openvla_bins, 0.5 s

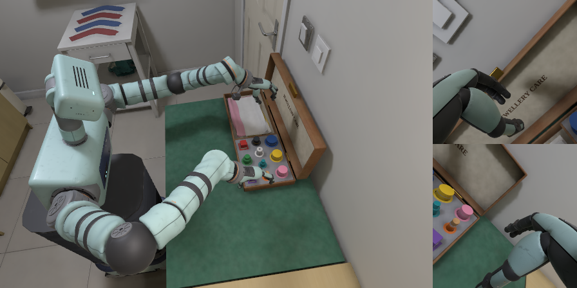R 125 127 799, 21 57 79, 97 -23 -9, 81, tips 13 -10 103, 18 88 104, 3 90 105. L 187 -167 923, 33 54 78, -94 30 19, 36, tips 12 -15 104, 17 -64 105, 4 -63 105. Base. Camera 883, -7 -60 -80

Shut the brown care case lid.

80 154 117 128 124 131 255 128 128 128 128 128 128 128 128 128 160 98 116 129 141 119 115 128 128 128 128 128 128 128 128 128 128 128 128
